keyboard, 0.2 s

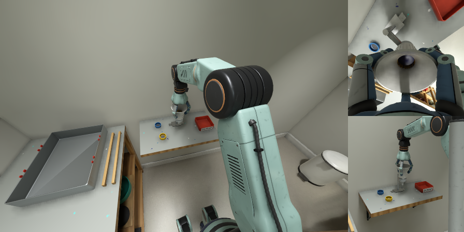R 32 478 535, 1 100 -1, 51 -1 -86, 60, tips 0 -38 147, 33 19 147, -33 19 147. Camera 658, 0 69 73, 100 0 0

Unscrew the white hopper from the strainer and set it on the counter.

> x20 thumb 0 3 0 index -3 -2 -1 middle 5 -3 -1
